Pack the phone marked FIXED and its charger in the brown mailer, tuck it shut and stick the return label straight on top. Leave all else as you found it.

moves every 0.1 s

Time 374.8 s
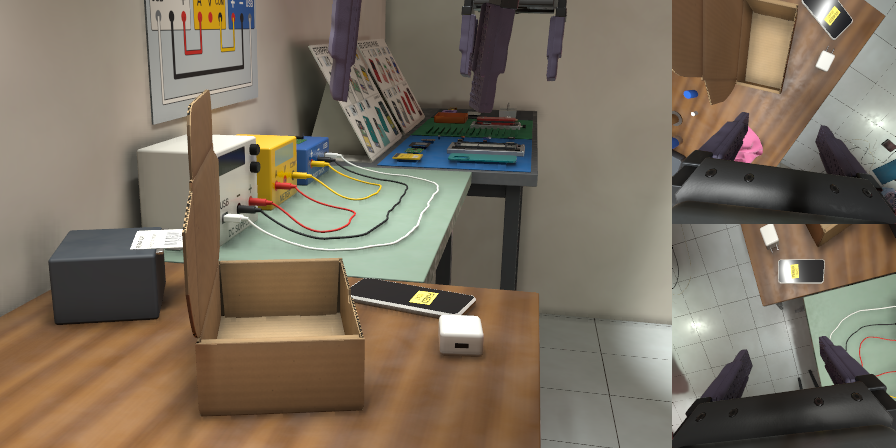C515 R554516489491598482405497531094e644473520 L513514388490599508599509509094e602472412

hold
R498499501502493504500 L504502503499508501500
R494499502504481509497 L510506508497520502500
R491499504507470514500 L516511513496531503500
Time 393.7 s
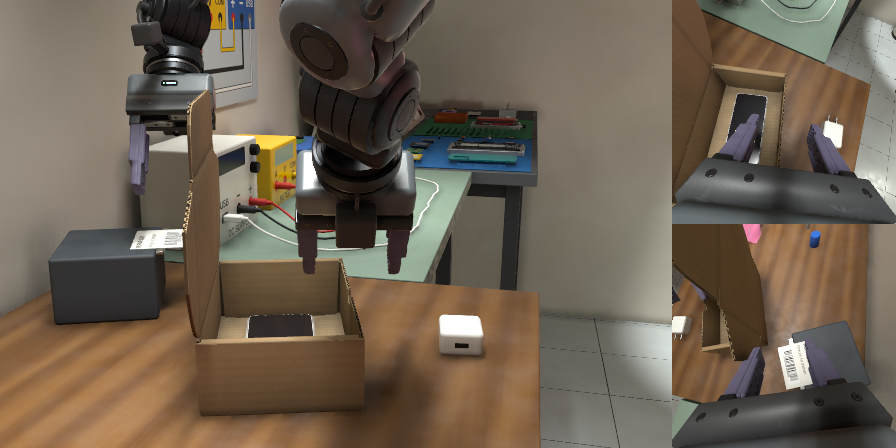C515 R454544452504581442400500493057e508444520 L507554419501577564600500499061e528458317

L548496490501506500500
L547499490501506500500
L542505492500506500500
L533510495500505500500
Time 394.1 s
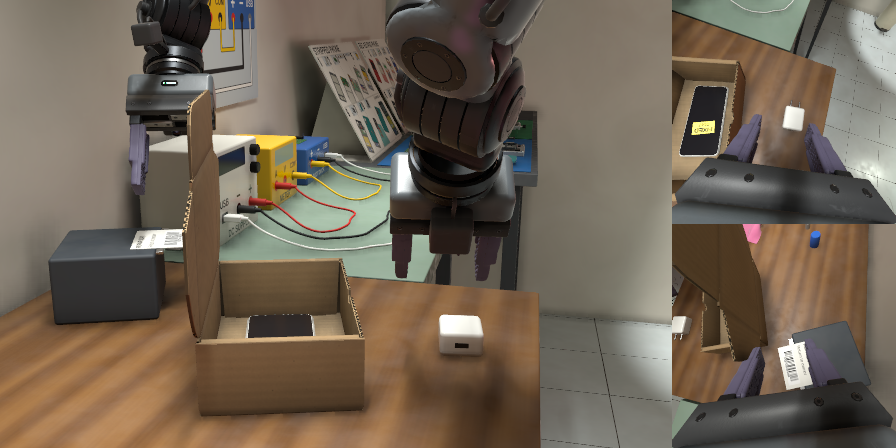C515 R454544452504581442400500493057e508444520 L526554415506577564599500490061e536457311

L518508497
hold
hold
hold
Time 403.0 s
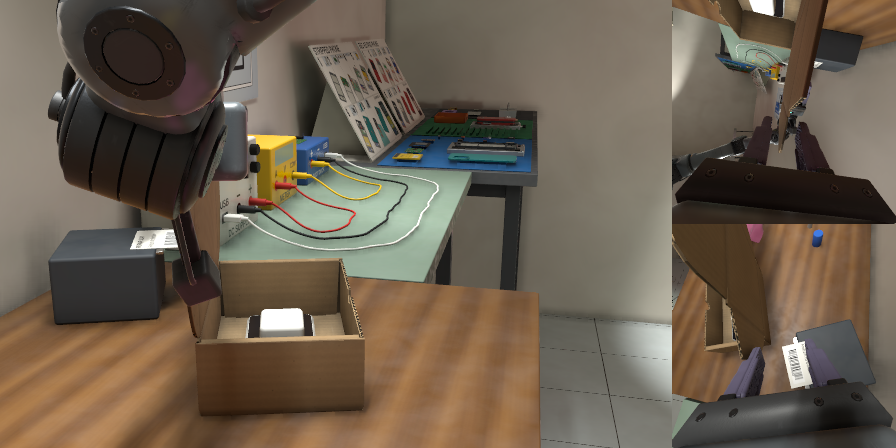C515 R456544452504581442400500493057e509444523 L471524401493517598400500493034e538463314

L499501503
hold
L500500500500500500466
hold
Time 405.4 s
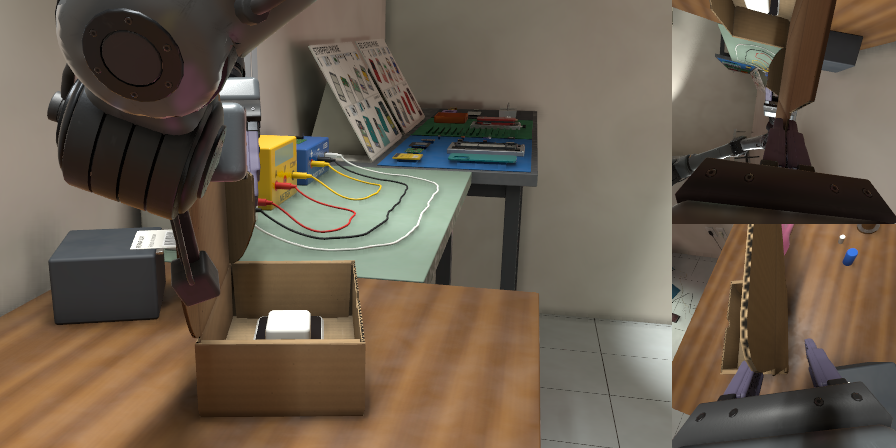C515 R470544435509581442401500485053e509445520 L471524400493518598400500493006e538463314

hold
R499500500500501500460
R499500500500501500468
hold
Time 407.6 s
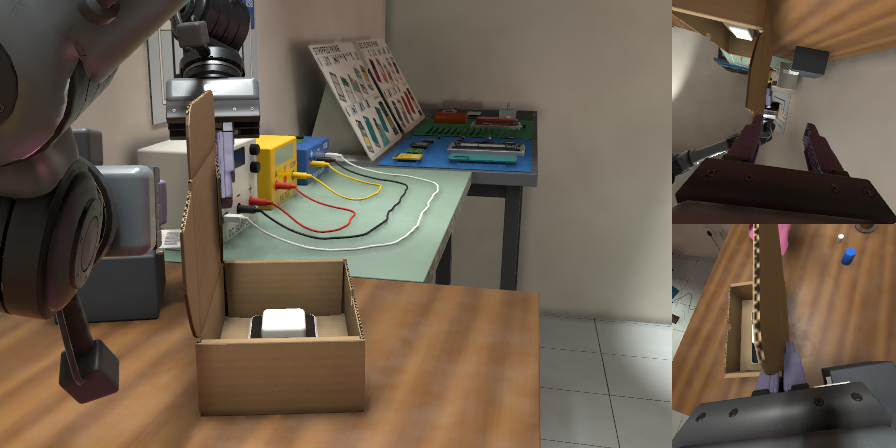C515 R470544435508581442401500486008e509446520 L459532381493517598400500493056e525460322

L501534498
L515523503
L526511507
L525504509
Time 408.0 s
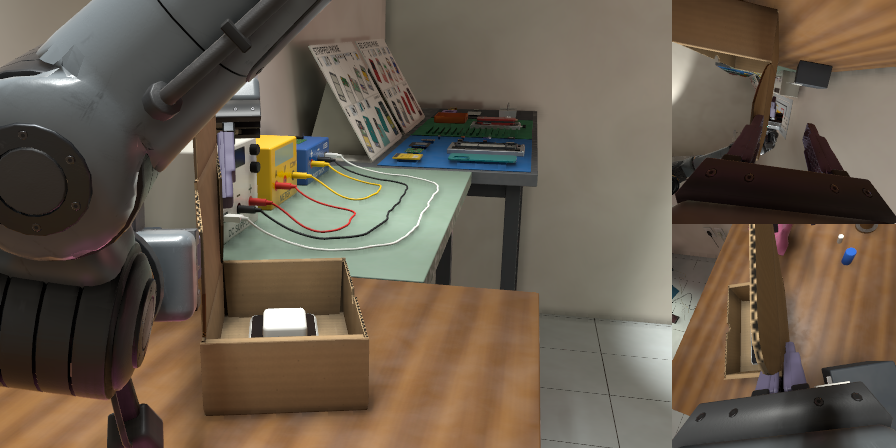C515 R470544435509581442401500486008e509446520 L466540383493517598400500493056e525464326

L518501512
L512500516
L508500517
L505500517
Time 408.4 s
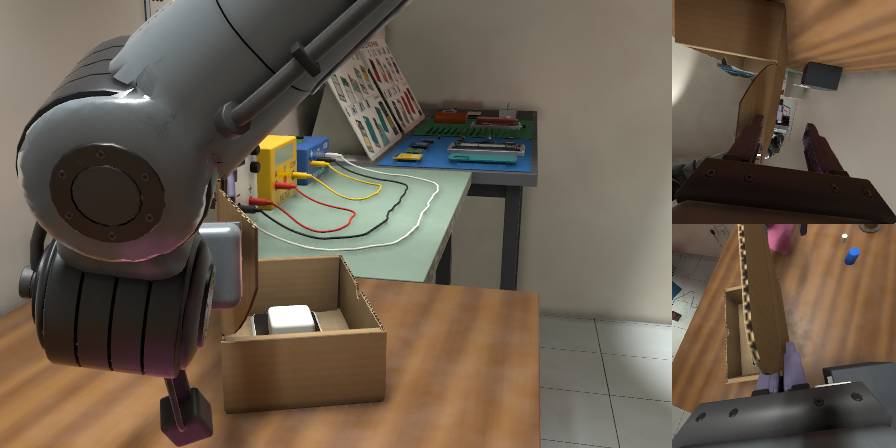C515 R470544435510581442401501484009e509445520 L471540388493518598400500493056e531466321

L503500518
L501500528501504500500
L500500536501507500500
L498499527500504501460
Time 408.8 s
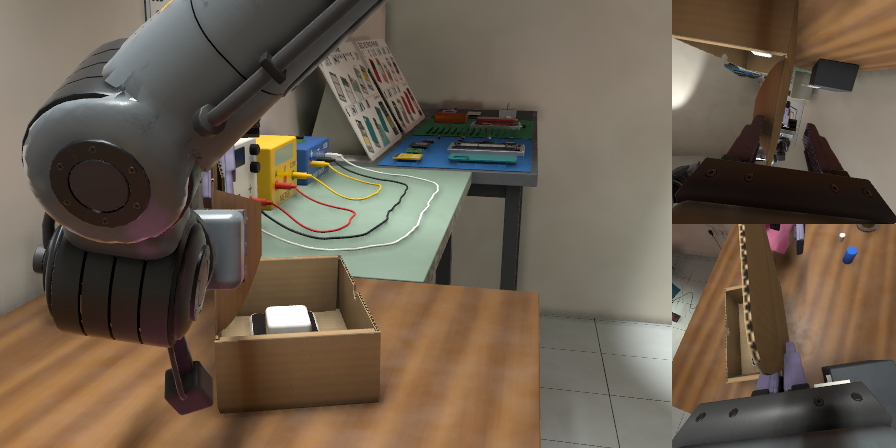C515 R469544435509581443401501485009e509445520 L472540399500517599400500500057e529467325

L500500512500501500460
L501501500499500500460
L499500500
L499500501500500500460
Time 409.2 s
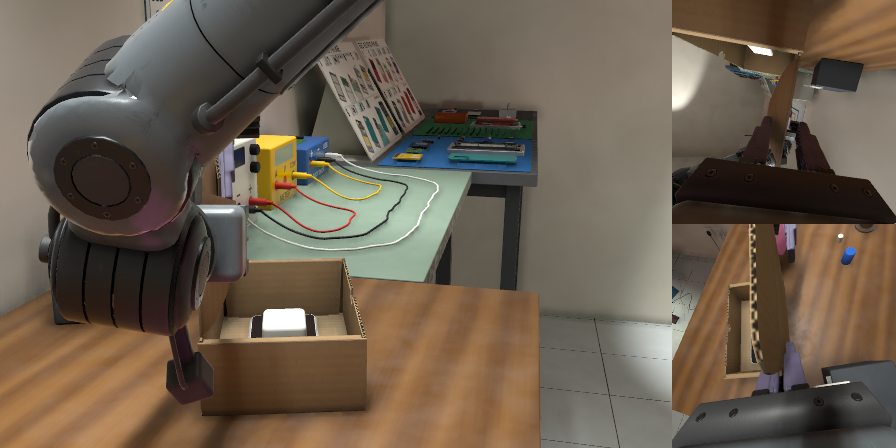C515 R469544435508581442401500487008e509446520 L472540400500518598400500500028e528467326

L499500501500500500465
L499500500
hold
hold
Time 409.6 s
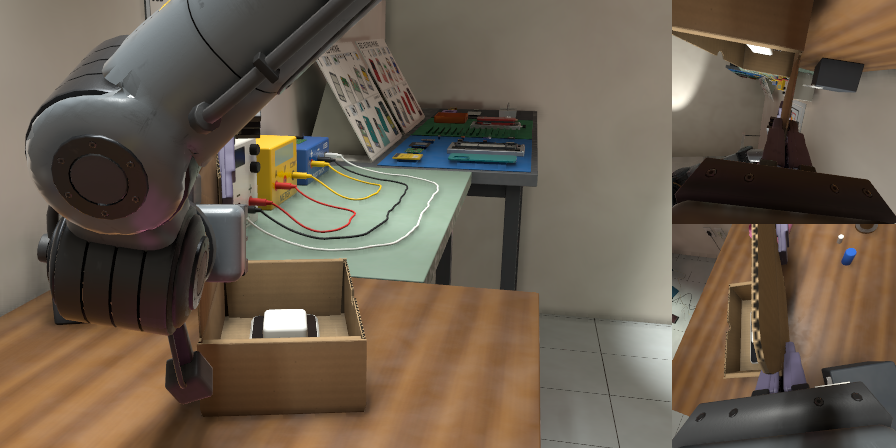C515 R470544435508581442401500486008e509446520 L472540400501518598400500501007e528467326

hold
hold
hold
R500500500500500500516
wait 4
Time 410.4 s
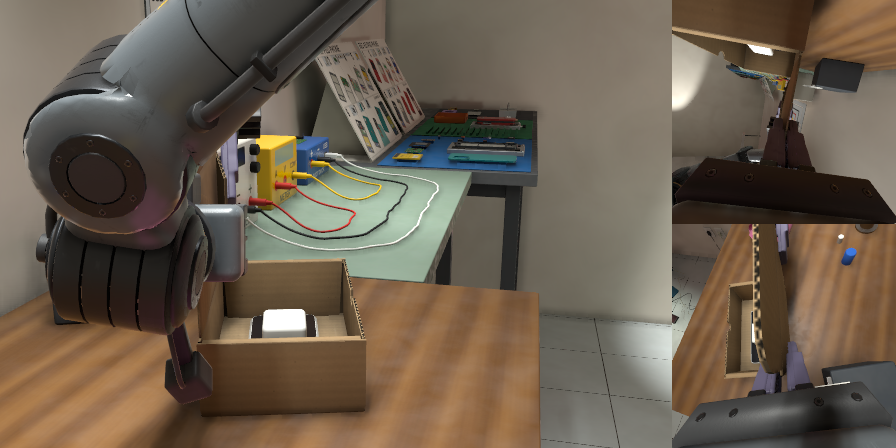C515 R470544435508581442401500486021e509446520 L472540400500518598400500500007e528467326

hold
R498499507500502500500
R497499519500506500500
R496498528500506500500 L502500501500500502500
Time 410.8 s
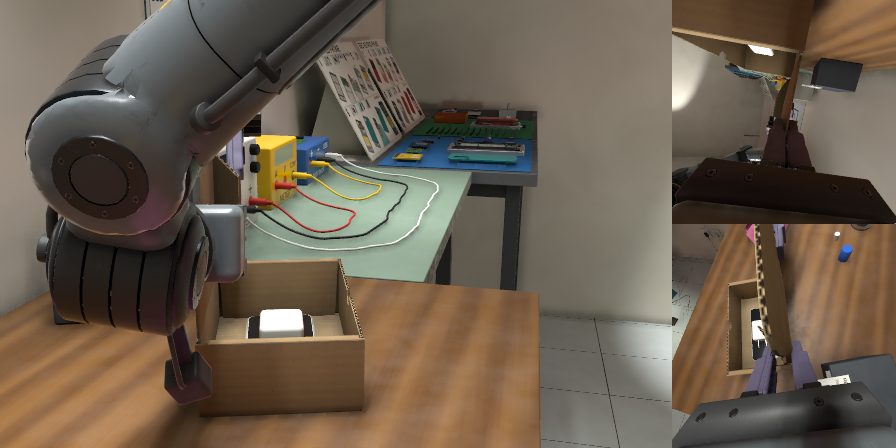C515 R469544438506581442400500490024e510445524 L472540400500518598400500500007e528467326

R495496531500503500500 L505500501500500505500
R496495523 L508501501500500510500
R499498511 L511502501499500515500
L513503500499500518500
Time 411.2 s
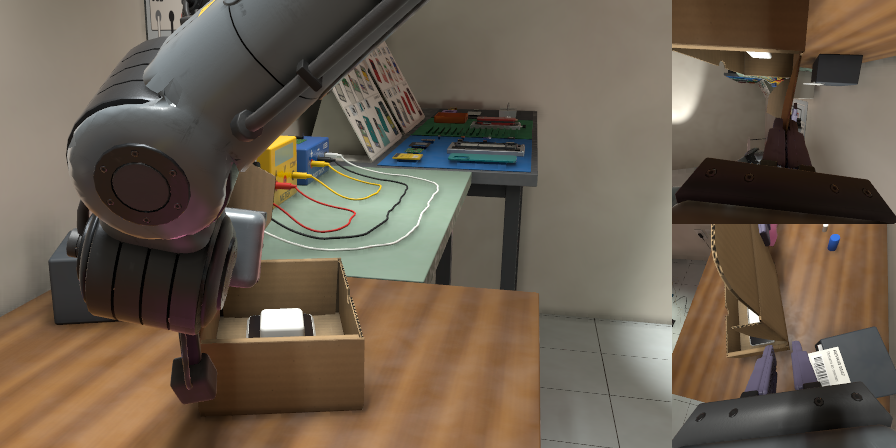C515 R468542448504581442400500493024e512443530 L475541401497519598401485500007e533468322

L514504500499500519500
L513506500499500519500
L513507500499500519500
R505498494500500502495 L513508500499500519500
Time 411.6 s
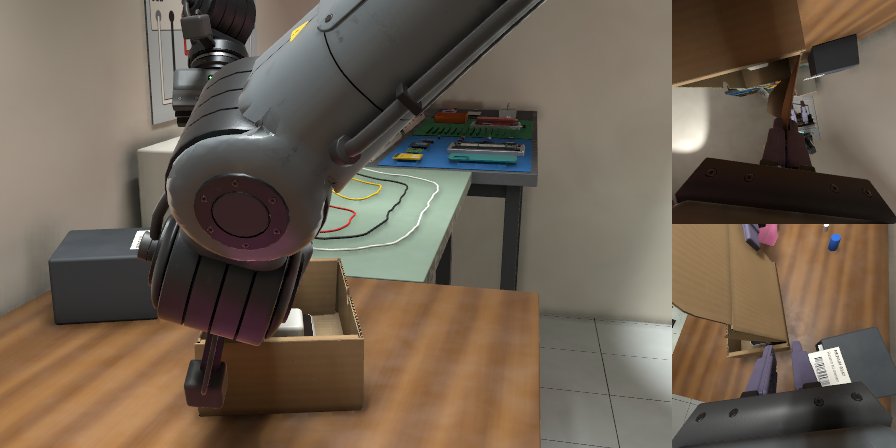C515 R468542448504581442400500493024e512443530 L481543401492519598410457500007e540468318

R515495482500500504500 L512509500498500519500
R523492473499500506488 L512510500498501519500
R527489467499500508500 L511511500498500519500
R529488465499500509484 L510512500499500519500
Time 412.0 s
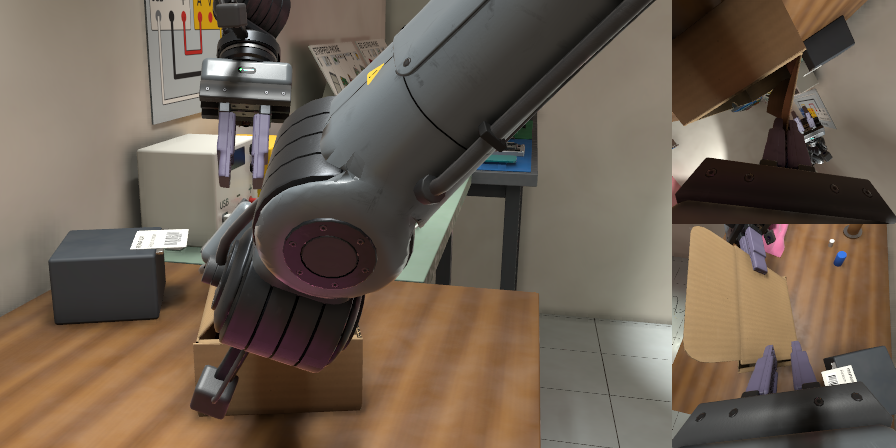C515 R477539437497581441401491493016e514445533 L486546401486517598426432501007e545469316

R530488464499500508500 L509512500498500518500
R531490464499500508494 L507510500499500513500
R531492463499500509500 L503505499499500506500
R531495464500500509500
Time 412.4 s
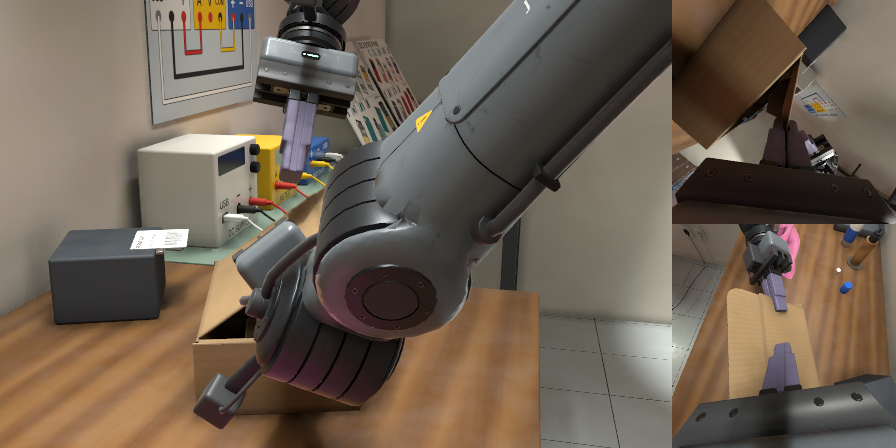C515 R490534421486579440403478493000e515449530 L489550401483515597441419502007e547471317

R531499463500500509500
R529503465499500508500
R525504470499500507500
R520508481499500505500
